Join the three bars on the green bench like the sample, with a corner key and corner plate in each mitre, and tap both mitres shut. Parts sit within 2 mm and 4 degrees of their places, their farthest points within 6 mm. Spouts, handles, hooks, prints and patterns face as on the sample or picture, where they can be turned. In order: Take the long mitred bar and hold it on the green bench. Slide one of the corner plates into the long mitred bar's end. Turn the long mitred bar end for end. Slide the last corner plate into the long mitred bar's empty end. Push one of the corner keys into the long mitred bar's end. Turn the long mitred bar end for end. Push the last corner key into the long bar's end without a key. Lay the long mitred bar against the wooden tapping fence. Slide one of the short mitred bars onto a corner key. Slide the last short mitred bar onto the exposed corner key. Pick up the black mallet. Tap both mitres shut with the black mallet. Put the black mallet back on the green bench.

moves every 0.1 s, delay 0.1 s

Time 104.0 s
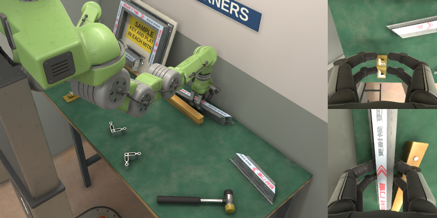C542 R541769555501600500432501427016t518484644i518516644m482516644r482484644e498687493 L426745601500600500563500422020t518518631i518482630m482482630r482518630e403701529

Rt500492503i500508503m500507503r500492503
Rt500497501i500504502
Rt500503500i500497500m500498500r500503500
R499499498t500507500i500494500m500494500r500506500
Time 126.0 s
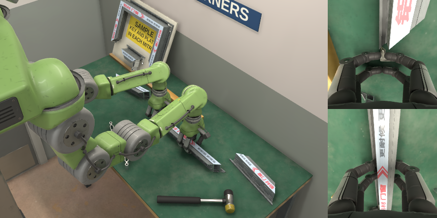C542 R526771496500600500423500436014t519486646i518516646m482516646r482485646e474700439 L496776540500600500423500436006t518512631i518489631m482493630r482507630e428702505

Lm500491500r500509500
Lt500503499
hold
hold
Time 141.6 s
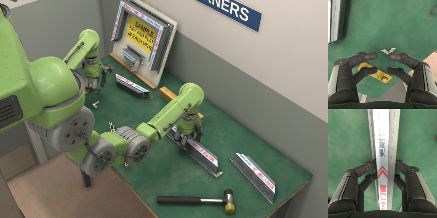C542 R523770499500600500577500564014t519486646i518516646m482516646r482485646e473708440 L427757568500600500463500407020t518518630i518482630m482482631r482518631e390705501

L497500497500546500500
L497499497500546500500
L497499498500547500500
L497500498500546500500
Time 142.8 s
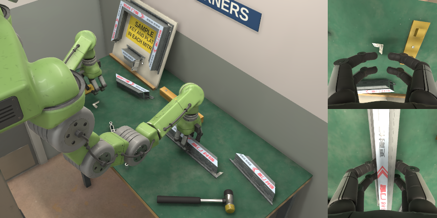C542 R523770499500600500577500564014t519486646i518516646m482516646r482485646e473708440 L424758567500600500436500577020t518518630i518482630m482482631r482518631e389713500

L497499498500547500500
L497499498500547500500
L497499498500546500500
L498499497500546500500
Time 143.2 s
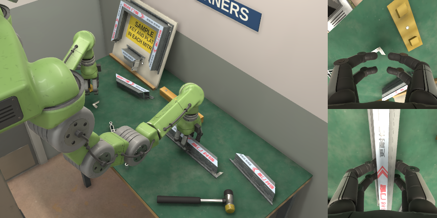C542 R523770499500600500577500564014t519486646i518516646m482516646r482485646e473708440 L423758566500600500500500600020t518518630i518482630m482482631r482518631e389716499

L497500497500546500500
L497502498500546500500
L497506498500544500500
L498512498500530500500
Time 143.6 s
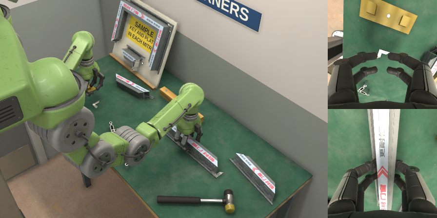C542 R523770499500600500577500564014t519486646i518516646m482516646r482485646e473708440 L422758565500600500563500577020t518518630i518482630m482482631r482518631e389718499

L499517499501515500500
L499512499
hold
L500499499
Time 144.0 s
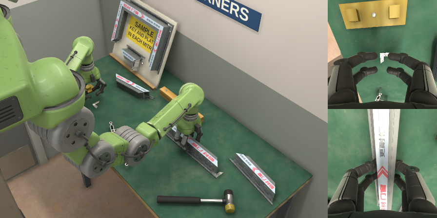C542 R523770499500600500577500564014t519486646i518516646m482516646r482485646e473708440 L421764565500600500583500556020t518518630i518482630m482482631r482518631e388721498

hold
L500501499500499500500
L499510499500496500500
L498519499500492500500
L497521499500493500500
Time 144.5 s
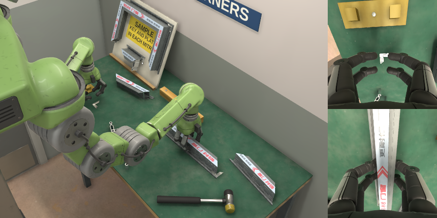C542 R523770499500600500577500564014t519486646i518516646m482516646r482485646e473708440 L421766565500600500582500558020t518518630i518482630m482482631r482518631e388721498

L498518499500496500500
L499513499
L500509499
L500506498
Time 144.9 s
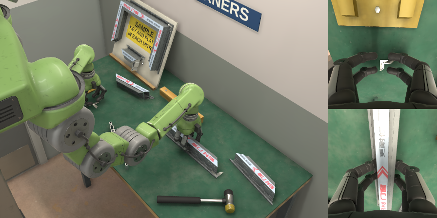C542 R523770499500600500577500564014t519486646i518516646m482516646r482485646e473708440 L421774565500600500577500563020t518518630i518482630m482482631r482518631e387723496

L500504498
L500502499
hold
hold
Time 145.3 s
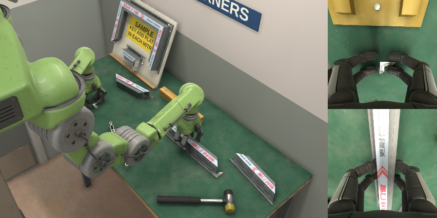C542 R523770499500600500577500564014t519486646i518516646m482516646r482485646e473708440 L421776565500600500577500563020t518518630i518482630m482482631r482518631e387724496

hold
hold
L500501499
hold
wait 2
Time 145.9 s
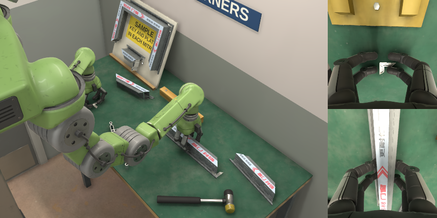C542 R523770499500600500577500564014t519486646i518516646m482516646r482485646e473708440 L421776565500600500577500563020t518518630i518482630m482482631r482518631e387724496

L499500499
hold
hold
L500500499
hold
hold
hold
L500501499
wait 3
Lt500494500i500505500m500505500r500496501
hold
Lm500505500r500496501
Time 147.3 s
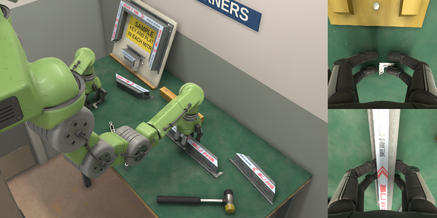C542 R523770499500600500577500564014t519486646i518516646m482516646r482485646e473708440 L421777565500600500577500563015t518515630i518484630m482484631r482516630e387724496

Lt500497500i500505500m500505500r500496501
Lt500498500i500505500m500505500r500495500
Rt499526486i501463478m501464479r501536478 Lt500497500i500505500m500505500r500495500
L499500499t500497500i500505500m500505500r500495500
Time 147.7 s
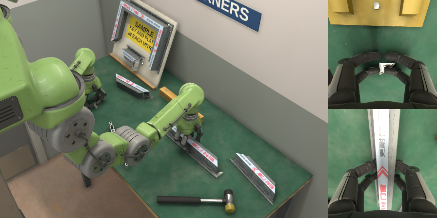C542 R523770499500600500577500564014t519486646i518516646m482516646r482485646e473708440 L421777565500600500577500563006t518511630i518489630m482489631r482511631e387724496

Lt500496500i500505500m500500499r500500499
Lt500496500m500500499r500500499
Lt500496500
Lt500500499i500502499m500503499r500497499
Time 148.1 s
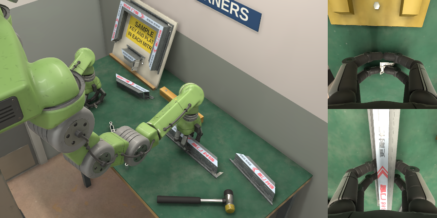C542 R523770499500600500577500564014t518486646i518516646m482516646r482486646e473708440 L421777565500600500577500563000t518507631i518494631m482489631r482511631e387724496

Lt500498498i500505497m500507497r500493497
Li500507496m500508496
L500500499t500496497i500507496m500509496r500491496
Li500507496
Lt500496497i500507495m500510495r500490495
Lt500495497i500508495m500511494r500489494
Li500509495m500512494r500488494
Lt500494496i500510494m500513493r500487493
Lt500498499i500504498m500507497r500493497
Lt500500499i500501499m500505498r500495498
R500502498 L500497499
R500504498 L500492499t500500499
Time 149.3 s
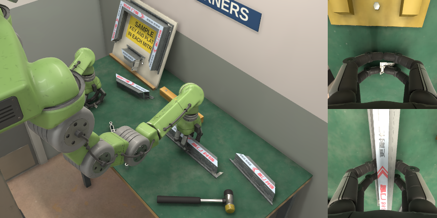C542 R523771499500600500577500564014t518486646i518516646m482516646r482485646e473708440 L421777565500600500577500563000t518508630i518495630m482489631r482511631e387724496

R499505498 L500484499
L500476499
L504468499e505495506
L510461496e507493509
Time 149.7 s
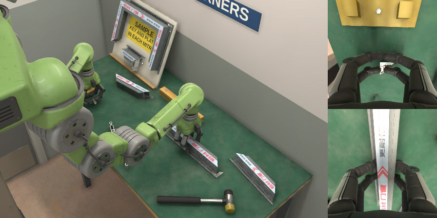C542 R523771499500600500577500564014t518486646i518516646m482516646r482486646e473708440 L421769565500600500577500563000t518509630i518495630m482489631r482511631e387723496

Re499503500 L522465491
L538481486t500498500
L548494481i500502499
L551499480
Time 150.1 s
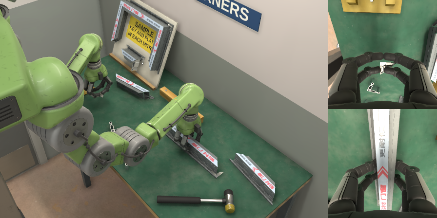C542 R523771499500600500577500564014t518486646i518516646m482516646r482486646e473708440 L432758560500600500577500563000t518508630i518495630m482489631r482511631e391719499

L552499480
L551500480
L551500480
L551500480
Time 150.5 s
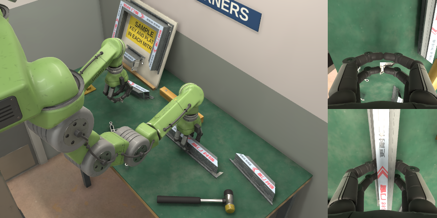C542 R523771499500600500577500564014t518486646i518516646m482516646r482486646e473708440 L454758552499600500577500563000t518508630i518495630m482489631r482511631e400717500

L551499480
L550500480
L544508483
L531522487
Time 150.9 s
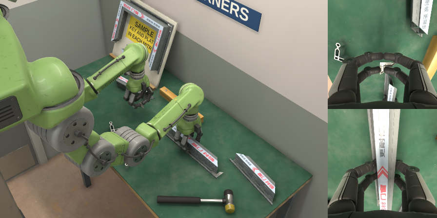C542 R523771499500600500577500564014t518486646i518516646m482516646r482486646e473708440 L476758543499600500577501563000t518508630i518495630m482489631r482511631e412713502

L519532492
L508534495
L505529495500500499500
L506520491
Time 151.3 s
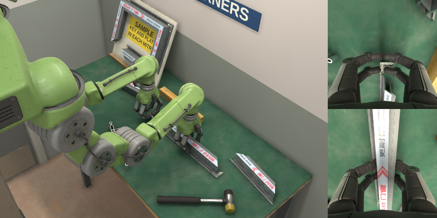C542 R523771499500600500577500564014t518486646i518516646m482516646r482486646e473708440 L484771540499600500577501563000t518508630i518495630m482489631r482511631e418713502

L507513490
L504509494
L502506498
Lt500499499
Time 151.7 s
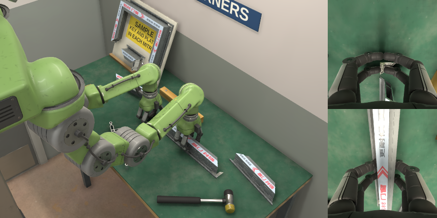C542 R523771499500600500577500564014t518486646i518516646m482516646r482486646e473708440 L486777537500600500577500563000t518508630i518495630m482489631r482511631e419713501

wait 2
L499500499
L500498499
L501497498
L503497498
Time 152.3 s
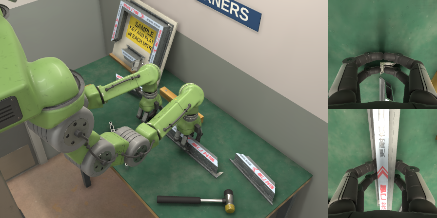C542 R523771499500600500577500564014t518486646i518516646m482516646r482486646e473708440 L487777537500600500577500563000t518508630i518495630m482489631r482511631e419713500

hold
hold
hold
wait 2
L500500501t500498500i500503499
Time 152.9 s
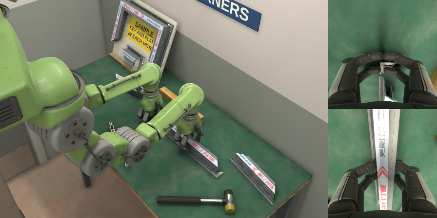C542 R523771499500600500577500564014t518486646i518516646m482516646r482486646e473708440 L487776536500600500577500563000t518508630i518495630m482489631r482511631e419713500

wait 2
Lt500498499
Lt500499499i500502499
hold
L500500498
L500500497
L501500497
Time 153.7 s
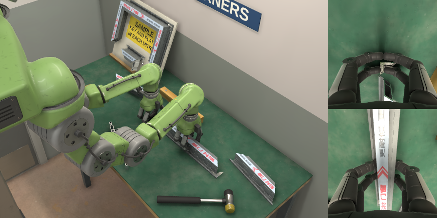C542 R523771499500600500577500564014t518486646i518516646m482516646r482486646e473708440 L487776536500600500577500563000t518508630i518495630m482489631r482511631e419713500

L502499496
L503499496
L503500496
hold
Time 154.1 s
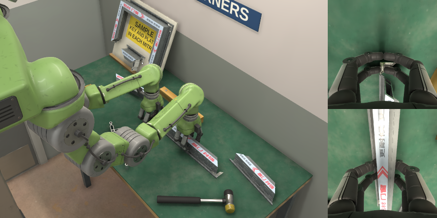C542 R523771499500600500577500564014t518486646i518516646m482516646r482486646e473708440 L488776535500600500577500564000t518508630i518495630m482489631r482511631e420713500

hold
hold
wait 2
Lt500502499i500498499m500501498r500499498
Lt500506500i500492500m500496499r500503499
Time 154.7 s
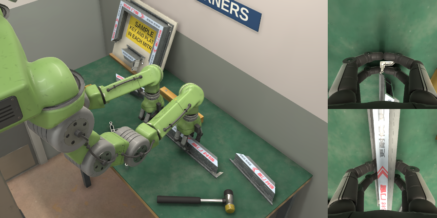C542 R523771499500600500577500564014t518486646i518516646m482516646r482486646e473708440 L489776535500600500577500563000t518508630i518495630m482489631r482511631e420713500

Lt500509501i500489500m500494499r500506499
Lm500494500r500506500
Lt500504500
Li500497500
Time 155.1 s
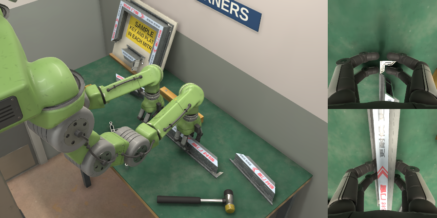C542 R523771499500600500577500564014t518486646i518516646m482516646r482486646e473708440 L489776535500600500577500563017t518517631i518484630m482484630r482517630e420713500

hold
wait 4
L499498500
L495495502
L490494504
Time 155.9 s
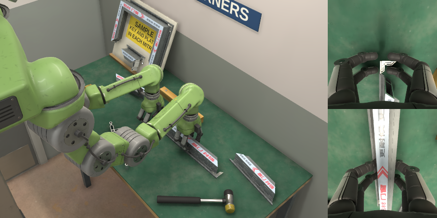C542 R523771499500600500577500564014t518486646i518516646m482516646r482486646e473708440 L489776535500600500577500563019t518517631i518483630m482483630r482517630e420713500

L483496506
L480500507
L485505505
Rt501526487r500535480 L494507502
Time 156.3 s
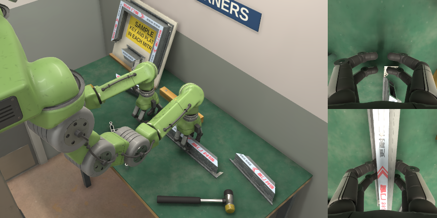C542 R523771499500600500577500564014t518486646i518516646m482516646r482486646e473708440 L482775537500600500577500564019t518517631i518483630m482483630r482517630e415715499

L501506497
L505502493
L507500491
L507500490
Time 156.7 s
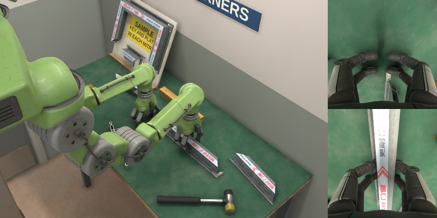C542 R524771499500600500577500564014t519486646i518516646m482516646r482485646e473708440 L482777536500600500577500564019t518517631i518483630m482483630r482517630e415715499

L507500490
L507499491
L507500491
L507500492r500500501
